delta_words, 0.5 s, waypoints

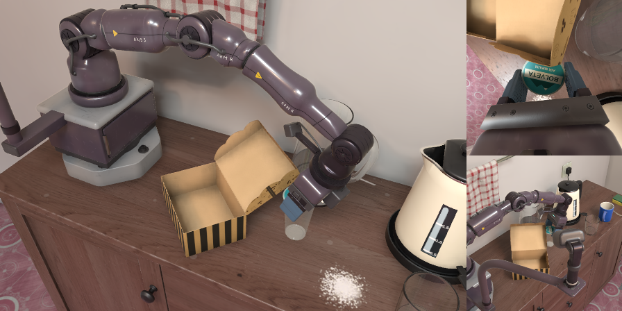R 128 538 536, -27 92 28, 72 0 70, 65. Camera 1442, 0 63 78, 100 0 0

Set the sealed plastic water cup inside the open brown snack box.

R left 42 up 45 near 40 tipaway 0 close 4
